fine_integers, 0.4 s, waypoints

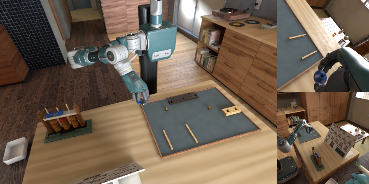R 487 -261 977, 2 2 -100, 91 40 3, 28, tips 15 24 124, 23 67 125, 6 67 126, -10 40 63, -22 39 57. Base. Camera 977 -401 1444, -74 20 -64, 31 95 -6
48720,-26142,97676,17075,26238,411,2844,1462,2365,12445,2322,6709,12523,638,6711,12561,-964,4047,6315,-2169,3939,5727,0,0,0

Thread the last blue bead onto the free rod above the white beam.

45742,-36112,99658,19063,24859,296,1168,1562,3313,12258,2321,6302,12424,638,6220,12387,-963,4052,6167,-2067,4008,5630,1,-2,0
